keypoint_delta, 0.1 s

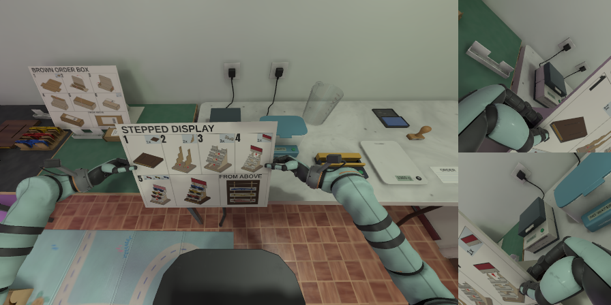R 105 400 250, -100 0 0, -1 49 87, 0, tips 12 29 104, 18 38 104, 6 39 104. L -291 403 248, 100 0 0, 0 -49 -87, 0, tips 12 -31 104, 18 -40 105, 2 -41 104. Base. Head 0 45. Camera 1336, -2 81 59, 100 2 0

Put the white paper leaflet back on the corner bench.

R449498495500500499500500499t505528486i497480488m498492495 L449498494501499499501499499t505472485i497519489m502510494 B500500500
